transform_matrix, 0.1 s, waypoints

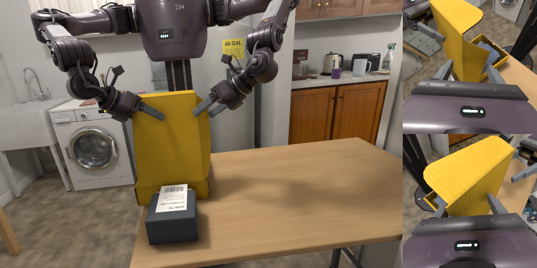R 483 -100 249, -39 70 -60, 71 64 29, 83. L 505 66 255, -35 -72 -60, -73 61 -32, 79. Base. Camera 1169 -1 436, -93 7 -35, 10 99 -8
right matrix: -0.593 0.707 -0.386 0.483 0.314 0.644 0.698 -0.100 0.742 0.293 -0.603 0.249; gripper: 0.083
left matrix: -0.593 -0.726 -0.347 0.505 -0.322 0.609 -0.725 0.066 0.738 -0.318 -0.595 0.255; gripper: 0.079
base: 0.000 0.000 0.000

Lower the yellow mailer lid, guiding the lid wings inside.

right matrix: -0.594 0.705 -0.388 0.483 0.313 0.647 0.696 -0.100 0.741 0.292 -0.604 0.248
left matrix: -0.593 -0.726 -0.348 0.505 -0.322 0.609 -0.725 0.071 0.738 -0.318 -0.595 0.256
